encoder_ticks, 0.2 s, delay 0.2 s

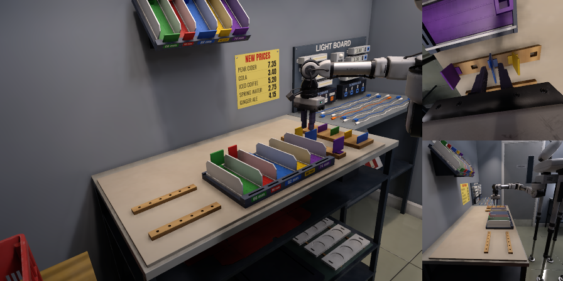R joints 70 97 -86 109 -82 91 -52, 695 -124 108, 1 0 -100, 100 2 1, 24. Torso joints 638. Base. Camera -8 740 484, 81 -47 -36, -53 -84 -9
2849,3155,1073,3289,1117,3086,1457,24,638,0,0,2048

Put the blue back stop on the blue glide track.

2870,3152,1069,3282,1111,3086,1429,24,638,0,0,2048
